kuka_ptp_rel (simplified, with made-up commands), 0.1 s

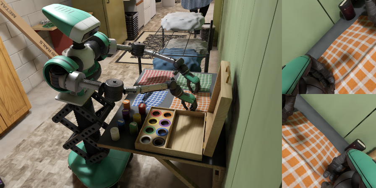R joints 87 3 -94 46 -121 44 -136, 696 49 14, 5 5 -100, 97 25 6, 9, tips 16 35 123, 21 58 125, 4 61 125, -13 59 122, -28 61 109. L joints 77 39 -75 62 71 -42 8, 703 240 13, 5 -4 -100, -96 27 -6, 0, tips 17 -45 121, 21 -57 124, 4 -59 124, -12 -58 122, -28 -60 109. Torso joints 219. Base. Camera 777 -1036 837, -28 79 -55, 96 28 -8

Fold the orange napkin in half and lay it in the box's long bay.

R: PTP_REL {A1 -0.01, A2 -0.05, A3 0.01, A4 -0.09, A5 0.03, A6 -0.02, A7 -0.05}
R: GRIP(1.7)
R: SET_thumb({thumb_x 0.2, thumb_y 5.1, thumb_z -1.2})
R: SET_index({index_x 0.0, index_y -3.6, index_z -0.9})
R: SET_middle({middle_x 0.0, middle_y -2.6, middle_z -1.1})
R: SET_little({little_x 0.0, little_y -1.0, little_z 0.0})
L: PTP_REL {A1 -0.01, A2 -0.03, A3 0.01, A4 -0.07, A5 0.04, A6 0.01, A7 -0.05}
L: SET_thumb({thumb_x -0.7, thumb_y 2.4, thumb_z 1.4})
